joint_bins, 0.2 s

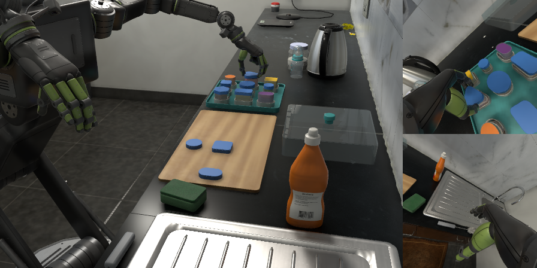R joints 76 67 -40 114 75 -99 37, 451 -329 291, 0 0 -100, 100 0 0, 96, tips 15 -12 123, 21 106 124, 4 106 125, -13 107 122, -28 104 102. L joints 69 100 -86 78 107 -38 -16, 367 676 69, 0 1 -100, -97 -23 0, 45, tips 15 -18 124, 24 -76 125, 5 -79 125, -10 -43 56, -22 -42 51. Torso joints 388. Base. Camera 1033 -844 602, -46 78 -43, 87 50 -1

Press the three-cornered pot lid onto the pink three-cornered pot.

128 128 128 128 128 128 128 255 128 128 128 128 128 128 128 128 128 128 128 128 128 128 128 127 127 125 127 130 132 127 80 128 128 128 128 128 128 128 128 128 128 128 128 128 128 128 128 128 128 128
